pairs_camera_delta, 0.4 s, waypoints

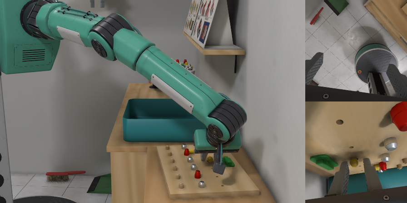R 156 149 1031, -5 52 85, -100 2 -7, 26. L -297 -518 2031, 0 97 24, 55 20 -81, 110. Base. Camera 431, 0 -97 -24

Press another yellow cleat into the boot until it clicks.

R: position x=+0 y=+2 z=+1 | L: position x=+0 y=+0 z=+0 rotation rx=+0.0 ry=+0.0 rz=-0.1 | base forward=+0 left=+0 turn_left=+0.0
